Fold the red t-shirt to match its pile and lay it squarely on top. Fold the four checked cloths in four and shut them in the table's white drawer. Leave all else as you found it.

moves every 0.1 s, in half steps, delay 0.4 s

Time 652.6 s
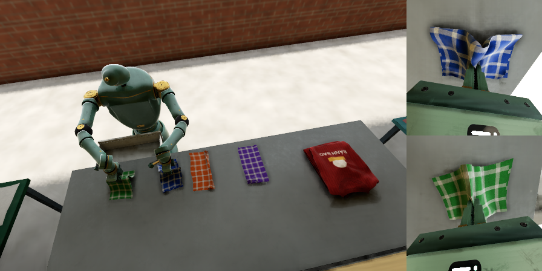C551 R361773384500600500487500599004e313720438 L436773397500600500484500599004e456735466

R495452511 L495452507
R497454512 L495454507
R497462510 L497462508
R495472507 L497472506
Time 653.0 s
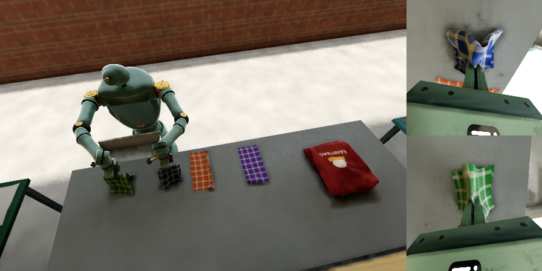C551 R360764385500600500487500599004e312714439 L435765398500600500484500599004e456728465

R497484506 L498484504
hold
hold
R500500500
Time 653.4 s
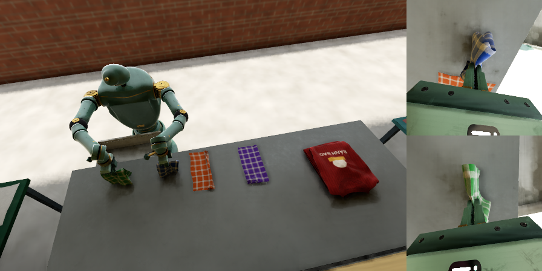C551 R359756387500600500487500599004e310709439 L434756400500600500484500599004e456723465

hold
hold
hold
hold
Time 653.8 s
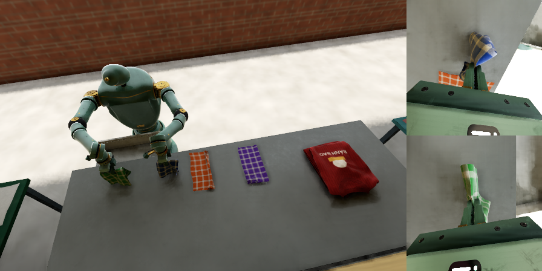C551 R359754387500600500487500599004e310709439 L434755400500600500484500599004e456723465

L500498502
L500496502
hold
hold
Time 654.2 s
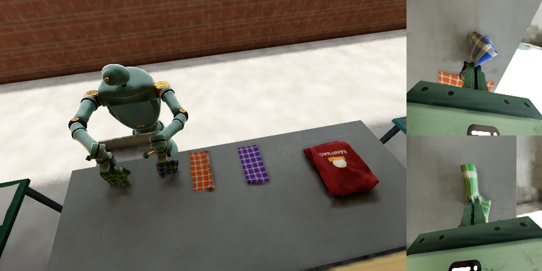C551 R359754387500600500487500599004e310709439 L434755400500600500484500599004e456723465

hold
hold
hold
hold
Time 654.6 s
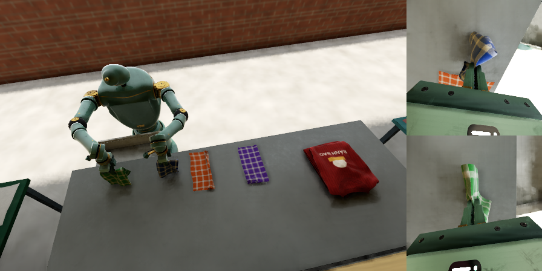C551 R359754387500600500487500599004e310709439 L434755400500600500484500599004e456723465

hold
hold
hold
hold
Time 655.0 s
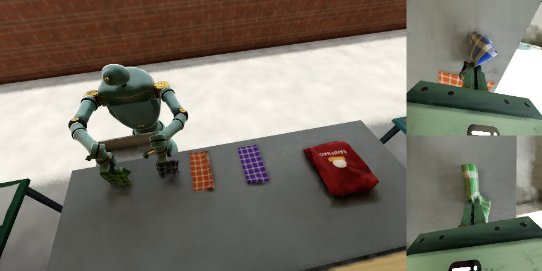C551 R359754387500600500487500599004e310709439 L434755400500600500484500599004e456723465

hold
hold
hold
hold
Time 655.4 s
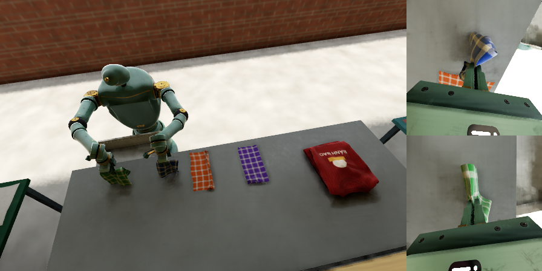C551 R359754387500600500487500599004e310709439 L434755400500600500484500599004e456723465

hold
R491496511500492500500 L499498508500496500500
R480494520500486500500 L496496514500492500500
R468492531500478498500 L494494521500486500500
R461494538502472498500 L493494527500482500500
R457494541502468500500 L495494530500480500500
R457494543502466502500 L492494531500480500500
R457492543502466500500 L490494531500480500500
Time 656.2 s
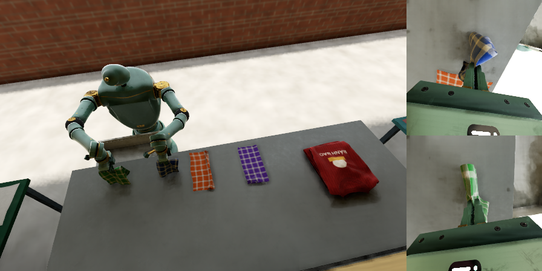C551 R355754391501600499475501597004e302708439 L433754403500600500477500597004e459722467

R457494543502468500500 L490494531500478502500
R459496544502468500500 L491494529500478502500
R459498544502468500500 L492496531502480500500
R461496542502468500500 L492496531502480500500
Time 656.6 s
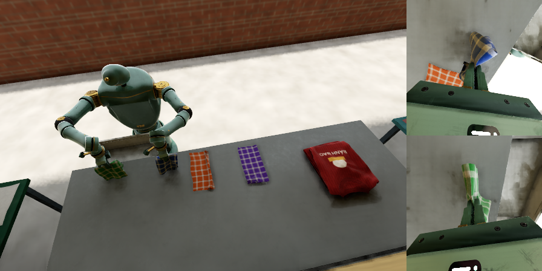C551 R347753399500600499456501590004e288706440 L432753408501600500465501594004e464720470

R461496542502466500500 L490496531500480500500
R463498542502466502500 L490496531500480500500
R463498544502468502500 L488496533500480500500
R462498546502468500500 L488498533502478502500
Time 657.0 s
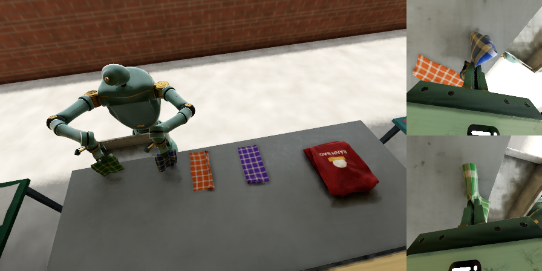C551 R338752408501600499437501578004e276706443 L431753414500600500451500587004e468718474

R462498546502468500500 L488498535502476502500
R460500550502468500500 L488498535500476500500
R459502556502468500500 L488498537500476500500
R459504558500468500500 L486498537500474500500
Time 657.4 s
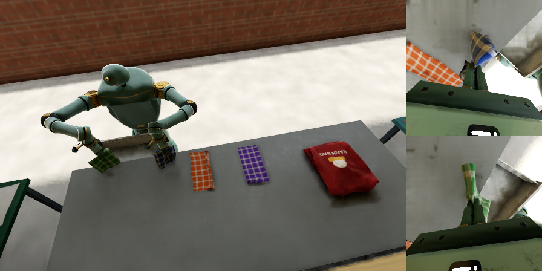C551 R331752417500600500420500560004e266705447 L428752421500600500438500579004e471716477

R459504556500468500500 L484498536500474500500
R459506556502468500500 L483498538502474500500e509494511
R461508556502468500500 L483498538502474500500e509494511
R464510554502468500500 L483500538500474500500
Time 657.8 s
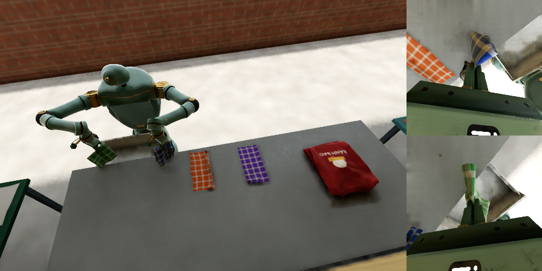C551 R322753427500600500409501540004e256706453 L426752428500600499425501566004e474713480

R466510550502468500500 L483500538500474500500
R471510543502468500500 L484498536500474502500
R474512535500468502500 L486498537502474502500
R481514526500470502500 L486498537502474500500
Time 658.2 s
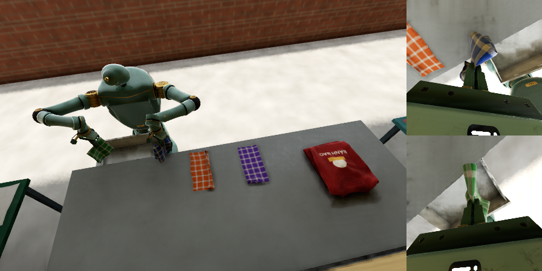C551 R314755439501600500402501518004e246708461 L422752436501600500414501551004e476711483

R486516518502474500500 L483498538500474500500
R486524513502482500500 L483498542500470500500
R489532511500490500500 L482498548500468500500
R491540509 L482498548502468500500
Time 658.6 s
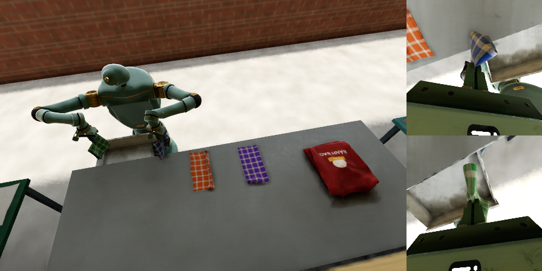C551 R309758446500600500400500496004e240710466 L419752443500600500406500533004e478708485

R491546507500496500500 L482498548502468500500
R493552505500496500500 L483500546500468500500
R496554504500496500500 L485500545500470500500
R498548504 L488498535500476502500
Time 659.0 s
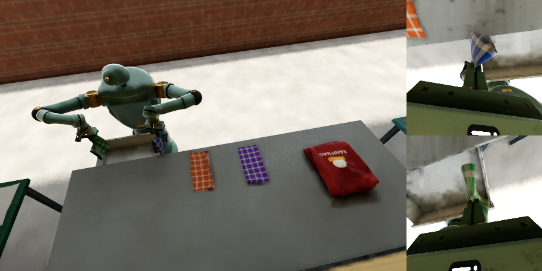C551 R307764448500600500401500487004e238713468 L416752453500600500401501512004e479704488

R498536504500498498500 L491498523502482502500
R500518502 L496498514502490500500
R500504500498498500500
hold
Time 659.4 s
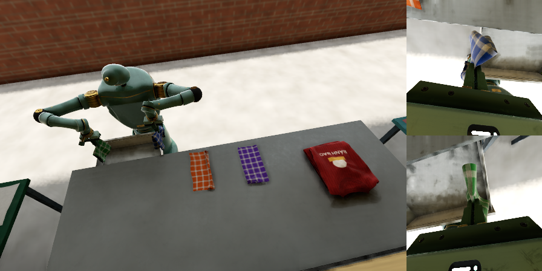C551 R306775449500600501401500485004e237718468 L413752461500600499400500490004e479700491

L500500500
hold
hold
hold
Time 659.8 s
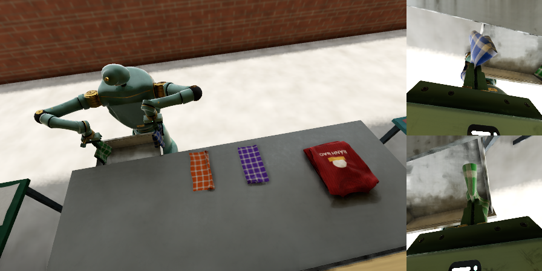C551 R306778449500600500401500484004e237719469 L412752463500600500401500486004e479699491

hold
hold
hold
R500500502
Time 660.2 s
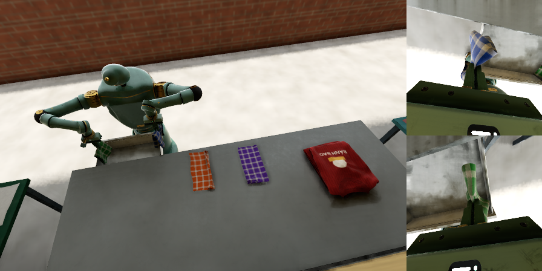C551 R306778449500600500401500484004e237719469 L412752463500600500401500486004e479700491

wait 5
R500508500
R498520500
R498532502
R500540502
R508542503499500506500
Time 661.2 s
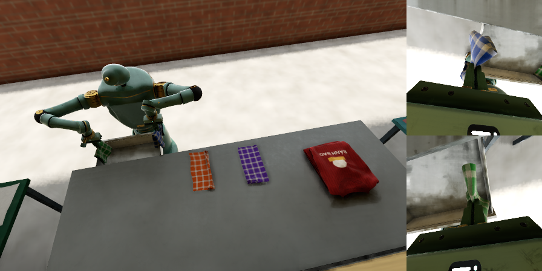C551 R306778449500600500401500484004e237719469 L412752463500600500401500486004e479700491

R516536504497500512500
R528526505496500514500
R536522506496500514500
R538520506498500514500e565498441
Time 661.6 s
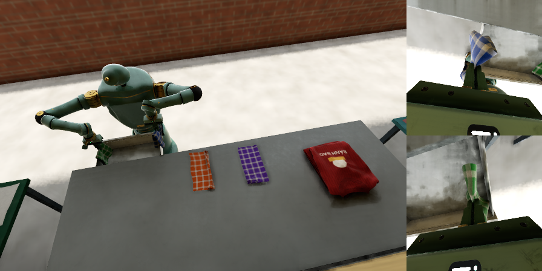C551 R305785449500600500401500484004e238722467 L412752463500600500401500486004e479700491

R538520506498498514500
R538520506496498516500
R535522508496500516500
R535524508498500516500
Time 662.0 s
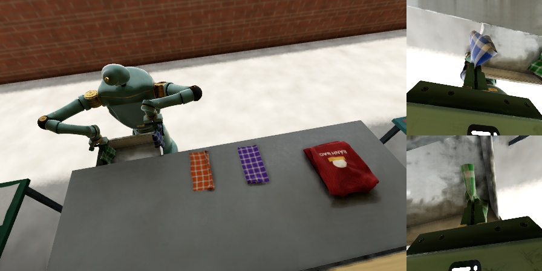C551 R311791450489599498402489484004e249723456 L412752463500600500401500486004e479700491

R536524506498500514500
R536524506496500514500
R534526506496500514500
R534526506496498514500
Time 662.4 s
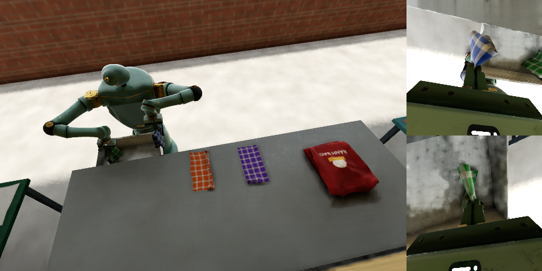C551 R319796451478598497404478484004e264725445 L412752463500600500401500486004e479700491

R532528506498498516500
R532528506498500516500
R532528506496500514500
R532530506496500514500
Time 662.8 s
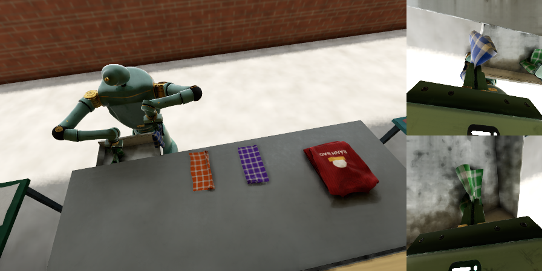C551 R326802452468595496407468485004e279728440 L412752463500600500401500486004e479700491

R530530505496500516500
R530530505496500516500
R528530505496498516500
R522526505499498512500
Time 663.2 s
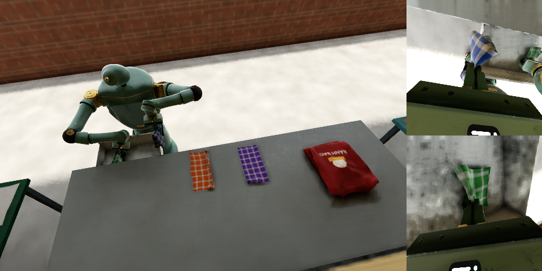C551 R333808453458590494411457485004e294732437 L412752463500600500401500486004e479700491

R514518504499500510500
R508508501
hold
hold
